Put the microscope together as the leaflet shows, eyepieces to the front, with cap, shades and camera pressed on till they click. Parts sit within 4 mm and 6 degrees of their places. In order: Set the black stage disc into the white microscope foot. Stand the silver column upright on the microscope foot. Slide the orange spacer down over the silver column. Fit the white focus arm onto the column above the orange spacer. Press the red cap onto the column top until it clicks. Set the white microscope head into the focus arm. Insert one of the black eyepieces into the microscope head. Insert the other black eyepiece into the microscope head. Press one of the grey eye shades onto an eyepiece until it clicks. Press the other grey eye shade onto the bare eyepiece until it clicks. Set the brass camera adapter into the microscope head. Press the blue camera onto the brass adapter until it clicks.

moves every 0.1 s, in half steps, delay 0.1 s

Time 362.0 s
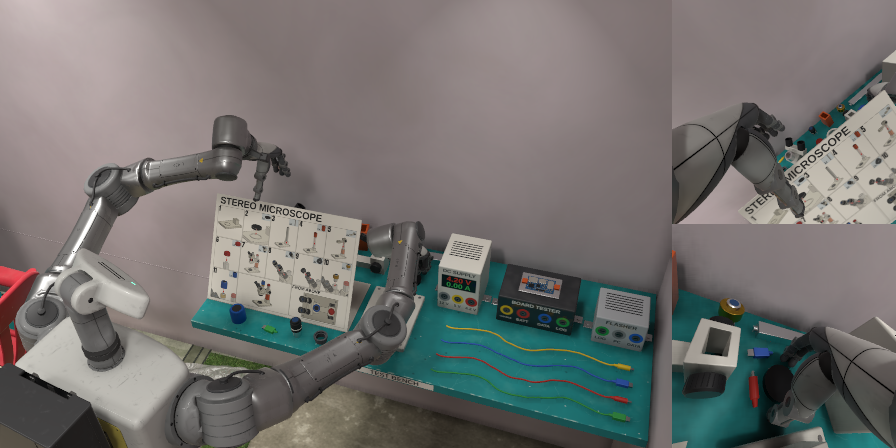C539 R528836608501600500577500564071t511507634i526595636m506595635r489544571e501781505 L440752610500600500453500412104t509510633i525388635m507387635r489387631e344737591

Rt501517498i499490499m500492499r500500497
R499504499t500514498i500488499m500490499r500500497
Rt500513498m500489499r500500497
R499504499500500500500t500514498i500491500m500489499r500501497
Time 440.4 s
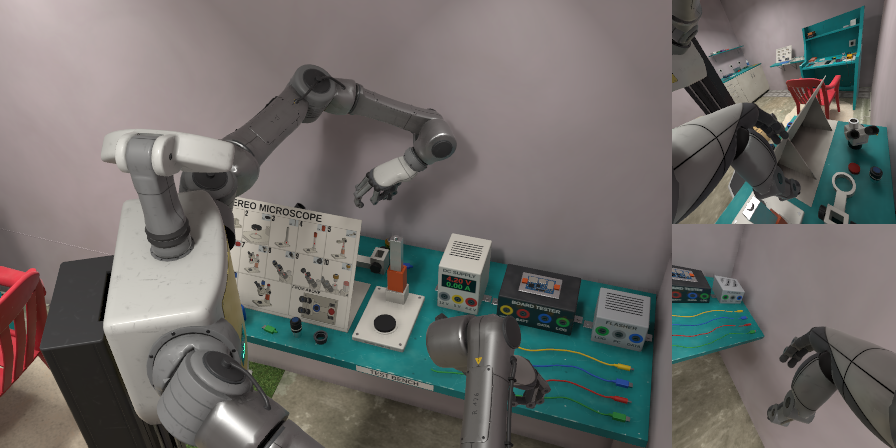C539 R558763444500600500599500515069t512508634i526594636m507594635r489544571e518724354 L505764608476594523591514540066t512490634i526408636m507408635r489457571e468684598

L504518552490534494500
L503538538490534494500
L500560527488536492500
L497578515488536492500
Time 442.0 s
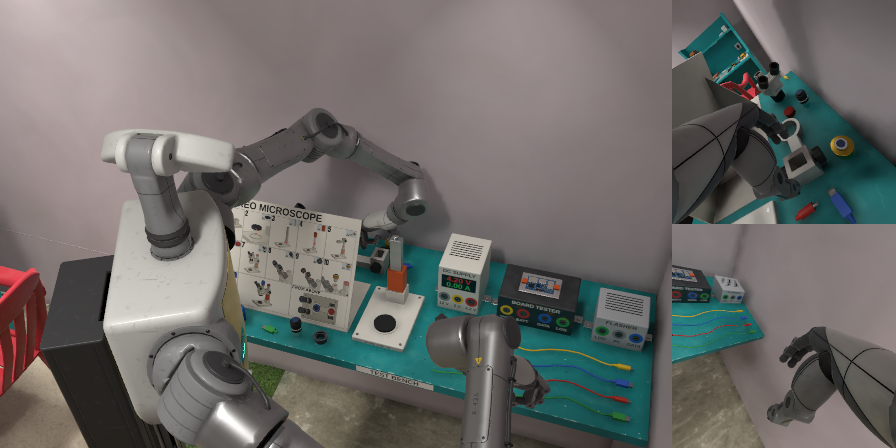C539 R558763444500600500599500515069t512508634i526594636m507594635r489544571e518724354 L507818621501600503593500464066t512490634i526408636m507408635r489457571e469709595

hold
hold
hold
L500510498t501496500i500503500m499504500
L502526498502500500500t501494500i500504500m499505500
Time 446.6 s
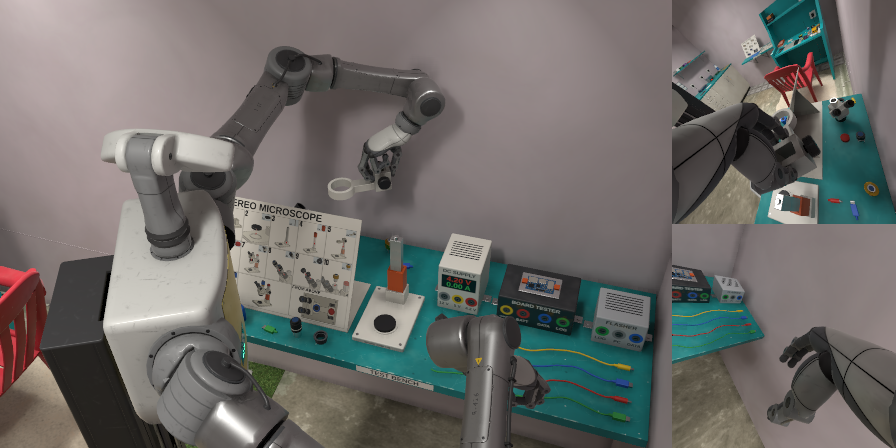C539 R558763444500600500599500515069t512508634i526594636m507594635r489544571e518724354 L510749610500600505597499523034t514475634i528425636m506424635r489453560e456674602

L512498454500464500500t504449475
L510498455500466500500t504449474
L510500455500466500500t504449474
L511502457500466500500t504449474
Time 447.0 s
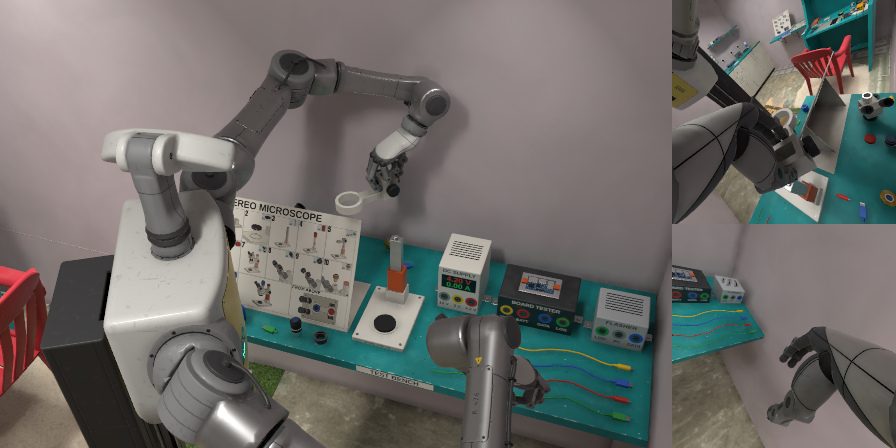C539 R558763444500600500599500515069t512508634i526594636m507594635r489544571e518724354 L513749601498600505588499548034t514475634i528425636m506424635r489453560e458676602

L510508461500464500500t504449474
L508512465498464498500t504449474
L507516470498466498500t504450474
L506520472500466500500t504450475
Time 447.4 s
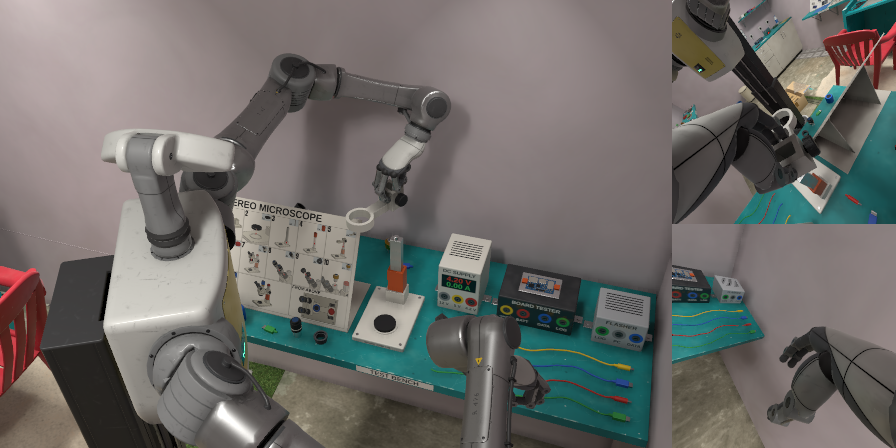C539 R558763444500600500599500515069t512508634i526594636m507594635r489544571e518724354 L516752593497600504572499569034t514474634i528425636m506424635r489453560e458679602

L506522472500464500500t504450475
L504524474500464498500t504449475
L503528477500468498500t504449475
L502530481500474498500t504449475
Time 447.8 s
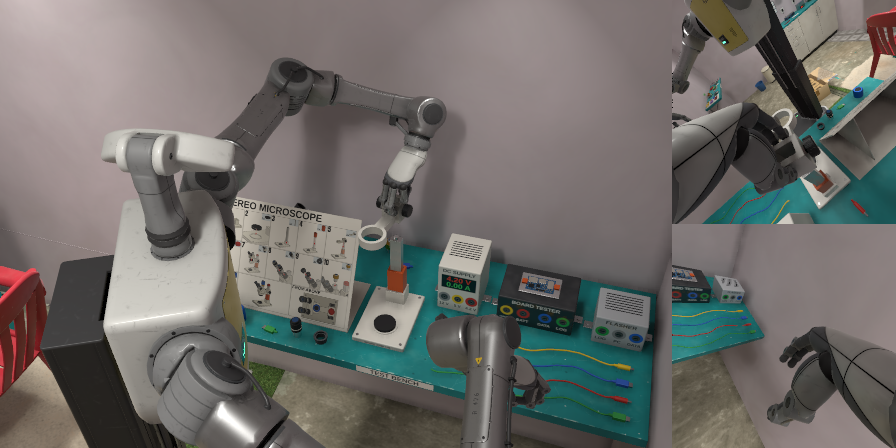C539 R558763444500600500599500515069t512508634i526594636m507594635r489544571e518724354 L517758588496600504551499586034t514475634i528425636m506424635r489453560e456681603

L501532487500482498500t504449475i494529489e504512499
L500532492498490500500t504449475m499526489
L499524494t504449475
L497516497t504450475
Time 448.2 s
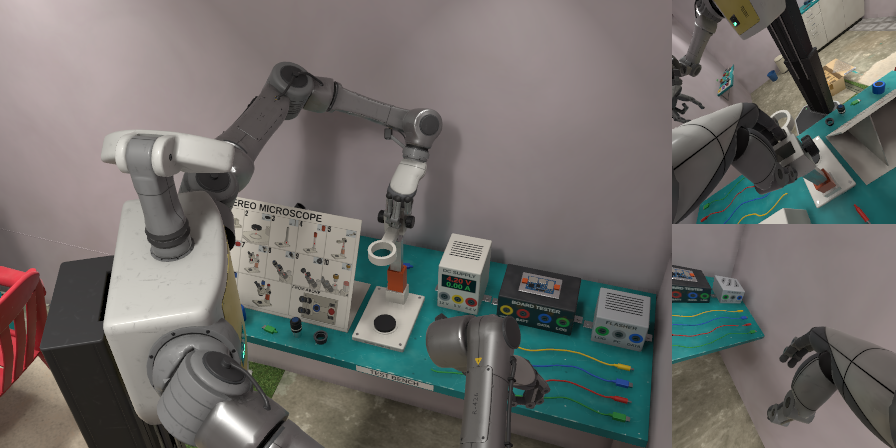C539 R558763444500600500599500515069t512508634i526594636m507594635r489544571e518725354 L518766586496600503541500591034t514475634i523424636m505425635r489453560e456684604

L498508498t504450475
L497504497t504450475
L497500497t503449475
Lt503450475
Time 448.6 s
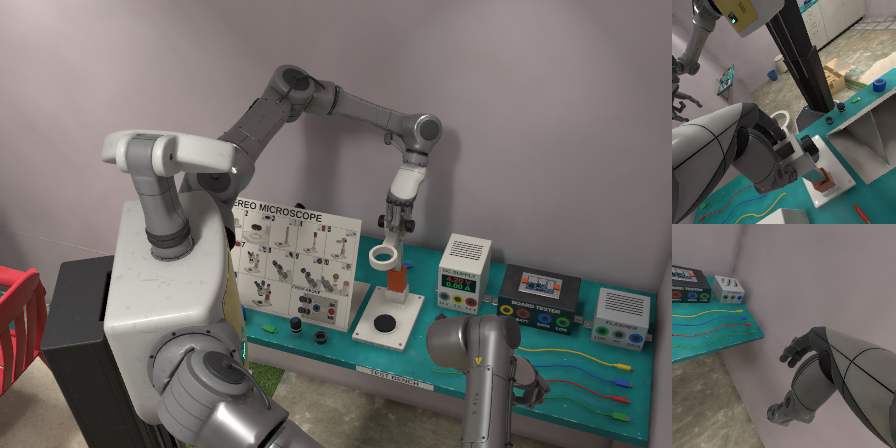C539 R558763444500600500599500515069t512508634i526594636m507594635r489544571e518725354 L518768586496600502541499591034t514475634i523424636m504425635r489453560e456686603

Lt503450475i499530489
Lt503450475
Lt503450475
Lt502449475
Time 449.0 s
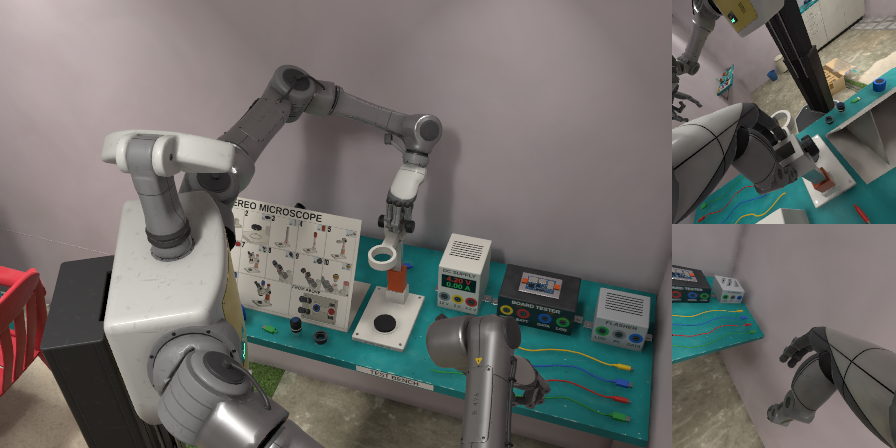C539 R558763444500600500599500515069t512508634i526594636m507594635r489544571e518725354 L518768586496600503541499591034t514475634i525424636m505425635r489453560e456686603

Lt502449475
Lt502450475
L495494497t502450475
Lt502450475
Lt502450475
Lt501450475
Lt501450475
Lt501450475
Lt501450475
L500498498498498500500t501450475
Lt501450475
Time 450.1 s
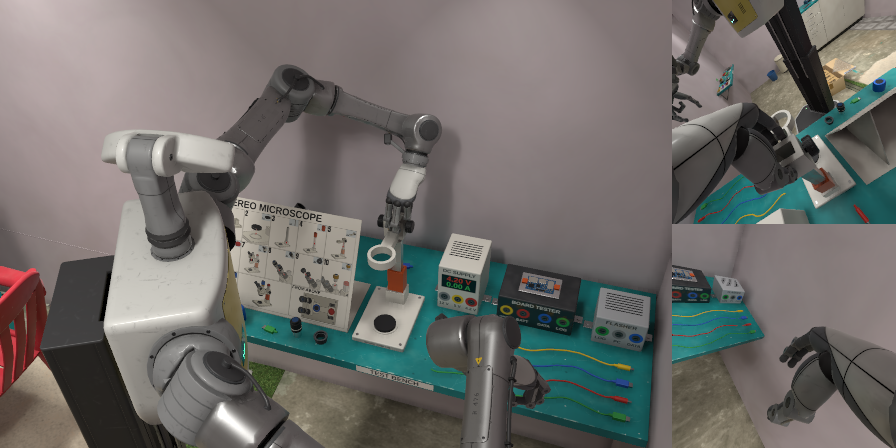C539 R558763444500600500599500515069t512508634i526594636m507594635r489544571e518725354 L518768586496600503541499591034t514475634i525424636m505425635r489453560e456686604

L500498498498498502500t501450475
L499498496498498502500t500450475
L499498496497498503500t500450475
L498498498t500450475
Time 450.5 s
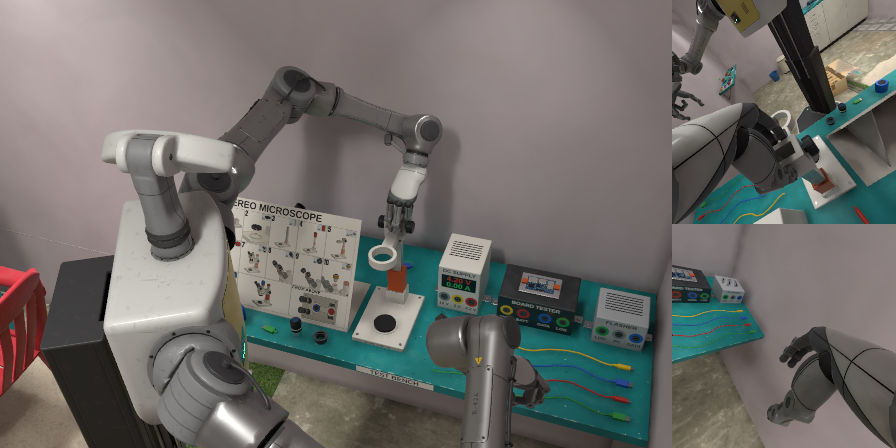C539 R558763444500600500599500515069t512508634i526594636m507594635r489544571e518725354 L518769586495600501539501592034t514475634i525424636m505425635r489453560e457687603

L498498498t500450475
L497498497t500450475
L497498497t500450475
L497500497t500450475
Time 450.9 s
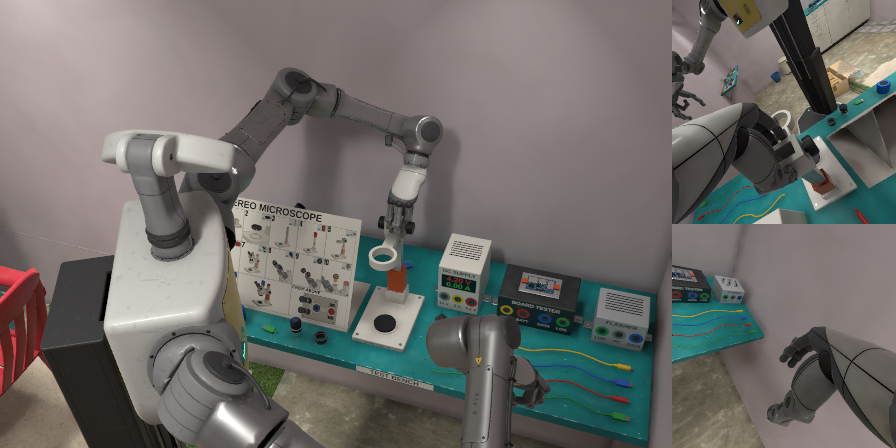C539 R558763444500600500599500515069t512508634i526594636m507594635r489544571e518725354 L518770586494600500539502592034t514475634i525424636m505425635r489453560e457688603

L497502497t499450475
L498504498t499450475
L498506498t499450475
L497506497t499450475
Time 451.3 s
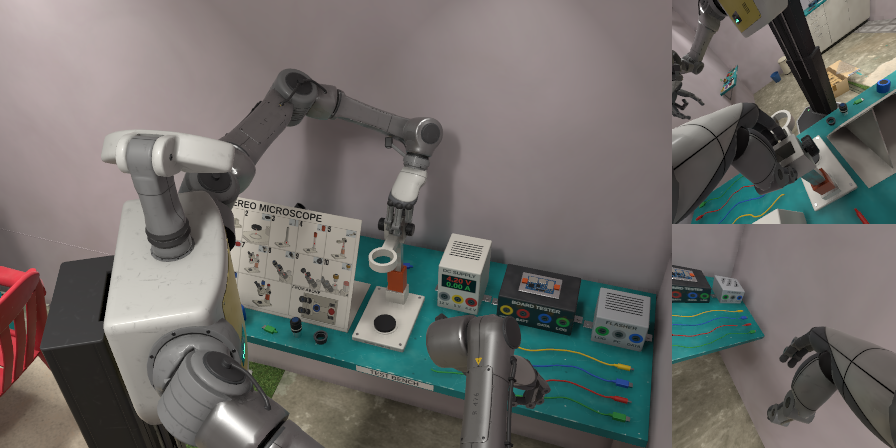C539 R558763444500600500599500515069t512508634i526594636m507594635r489544571e518725354 L518771586494600500539502592034t514475634i525425636m505425635r489453560e457688603

L497506497t499450475
L497506497t499450475
L499506496t499450475
L499502496t498450475
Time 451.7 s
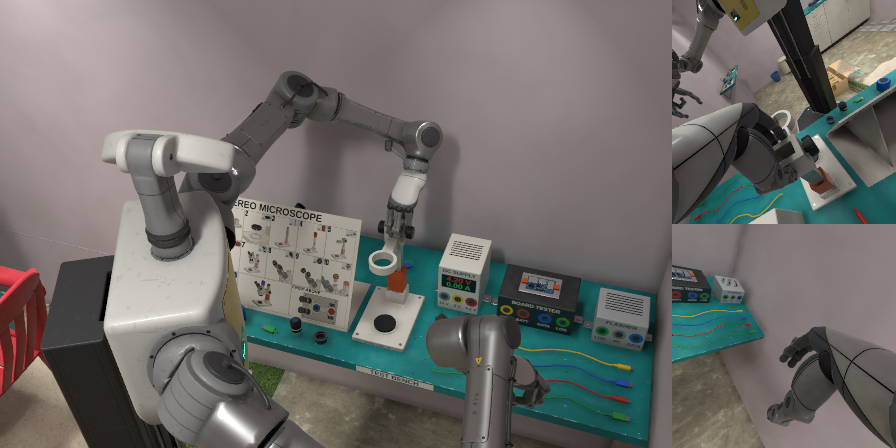C539 R558763444500600500599500515069t512508634i526594636m507594635r489544571e518725354 L518774586494600500539502592034t514475633i525425636m505425635r489453560e458690603

Lt498450475
Lt498450475
Lt498450475
Lt498450475
L498506498t498450475
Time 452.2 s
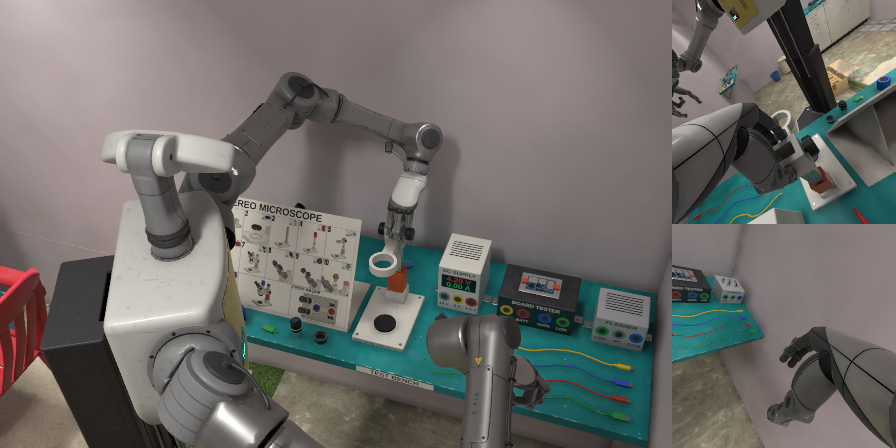C539 R558763444500600500599500515069t512508634i526594636m507594635r489544571e518725354 L518774586494600500539502592034t514475633i525425636m505425635r489453560e458690603

L498522498t498450475
L497538497t497450475
L497546497t497450475
L499550496t497450475
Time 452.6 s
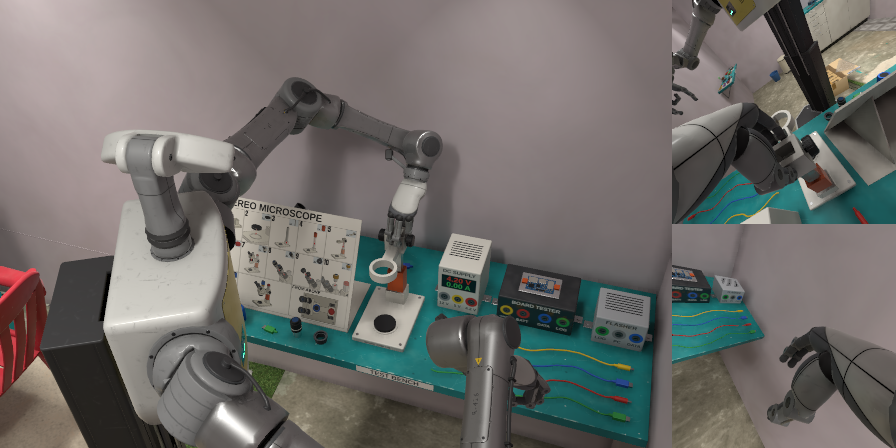C539 R558763444500600500599500515069t512508634i526594636m507594635r489544571e518725354 L518781586494600500539503592034t514475633i525425636m505425635r489453560e459693602

L497550497t497450475
L497548497t497450475m501526488
L498542498t497450475
L499532496t497450475m501526489
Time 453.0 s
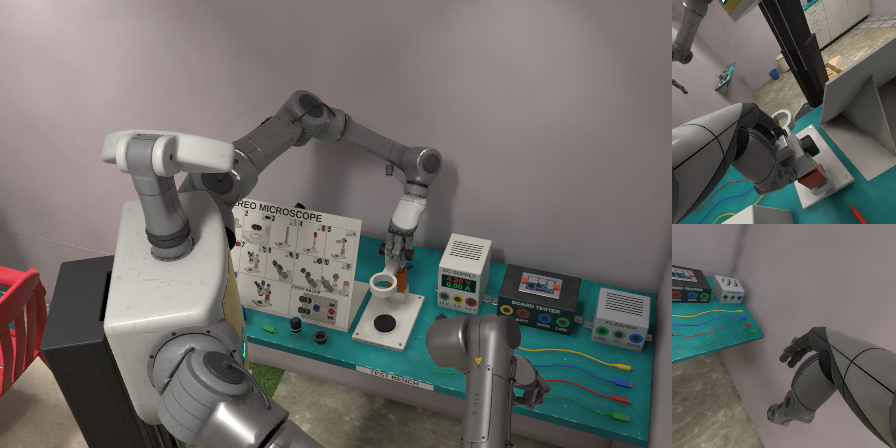C539 R558763444500600500599500515069t512508634i526594636m507594635r489544571e518725354 L518793586494600500539503592034t514475633i525425636m506425635r489453560e462701601

L497520497t497450475m499525489
L497508497t497450475
Lt497450475m497524490
Lt497450475
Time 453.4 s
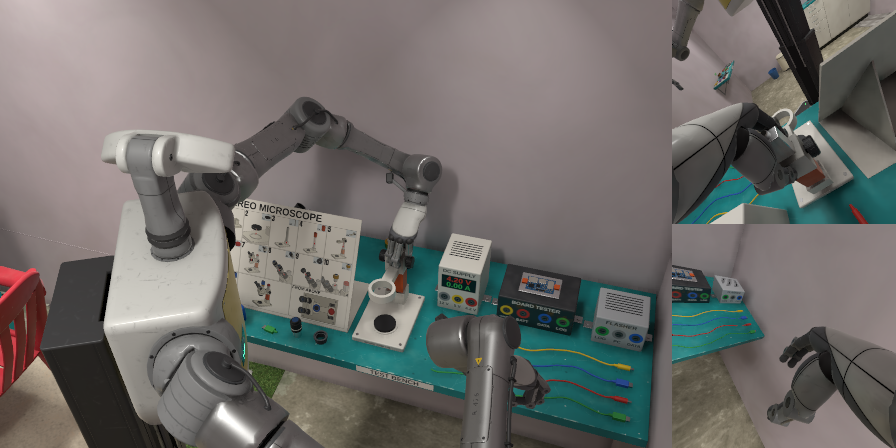C539 R558763444500600500599500515069t512508634i526594636m507594635r489544571e518725354 L518798586494600500539503592034t514475633i526425636m508425635r489453560e463704599

Lt497450475
L498496498t497450475
L498498498t496472491i498515496m499513496
L499498496t500501500i500501500m500501500
Li500499500m500499500
hold
Lt500499500i500499500m500499500
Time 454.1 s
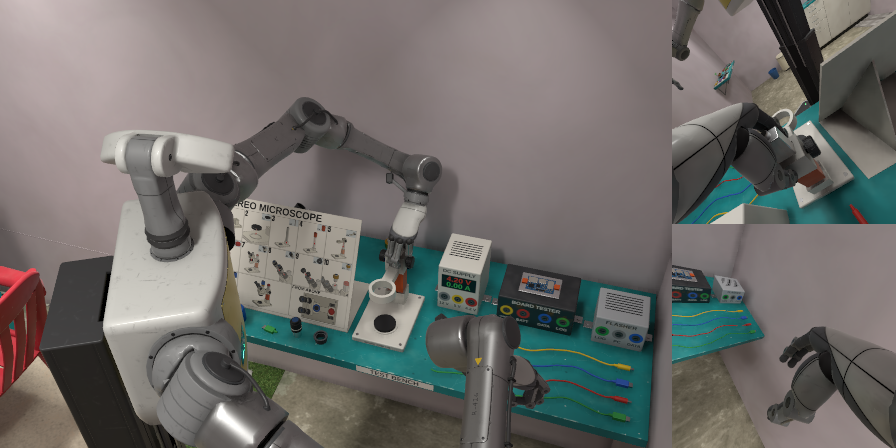C539 R558763444500600500599500515069t512508634i526594636m507594635r489544571e518725354 L518798586494600500539503592038t514478634i526423636m509423636r489453560e463705599

Lt500500499i500499500m500499500
Lt499504500i500495500m500496500
Lt499507500i499492499m499492499r500502505
L498484498t499508500i499490499m498490499r500503507
L498466498t499508501i499491500m498490500r500503507
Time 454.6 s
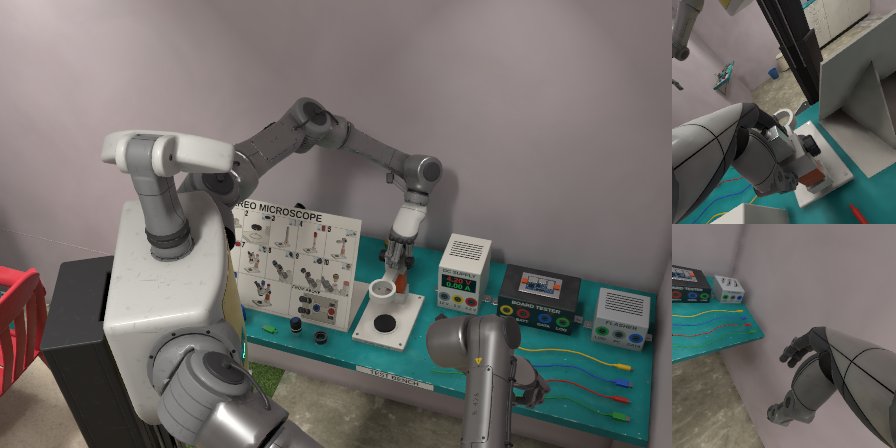C539 R558763444500600500599500515069t512508634i526594636m507594635r489544571e518725354 L519797586494600500539503592049t513482633i526417635m508417635r489455563e464705599

L494450501500504498500r500501506
L491442504498510498500i500498500m500498500r500500504
L484440512498520500500
L480440519496528501500t500499500m500501500e504464499
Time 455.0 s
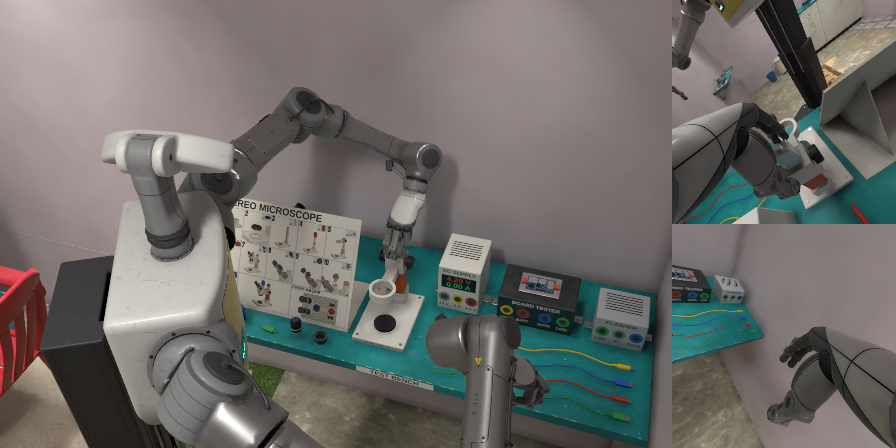C539 R558763444500600500599500515069t512508634i526594636m507594635r489544571e518725354 L517787587495600499544503590063t512489634i525410635m507409635r489457570e461699601

L477442524496534501500r500500501
L477440526496536501500
L476440528496536501500
L476440528496536501500
